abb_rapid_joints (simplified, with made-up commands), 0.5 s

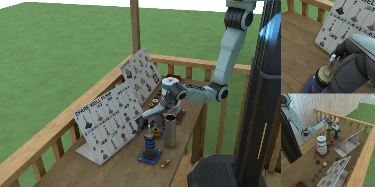R joints -43 11 107 -18 -79 59, 539 375 138, 7 38 -92, 98 -19 0, 80, tips 20 -13 148, 20 120 150, 8 52 89, -13 48 80. Torso joints 695. Base. Camera 474 1443 994, 8 -86 -50, -100 -7 -4
MoveAbsJ [-42.6,10.8,107.0,-17.8,-78.9,58.9], v10, fine, tool0;
g_MoveTo 79.8;
Set_thumb [19.6,-12.6,147.6];
Set_index [19.9,120.1,149.9];
Set_middle [7.9,52.3,89.3];
Set_ring [-13.5,48.2,79.9];
Set_torso [694.6];
Set_base [0.0,0.0,0.0];

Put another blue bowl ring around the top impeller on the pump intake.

MoveAbsJ [-42.6,14.0,112.3,-17.5,-87.0,56.4], v150, fine, tool0;
g_MoveTo 57.9;
Set_thumb [19.3,5.3,148.8];
Set_index [19.6,109.7,150.3];
Set_middle [7.9,52.9,89.0];
Set_ring [-13.5,48.2,80.0];
